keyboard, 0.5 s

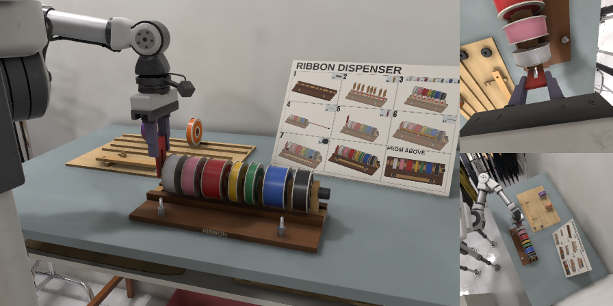R -154 262 778, 0 100 -1, -35 -1 -94, 36. Base. Camera 383, -1 33 94, 100 2 0

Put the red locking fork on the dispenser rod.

> f13 x6
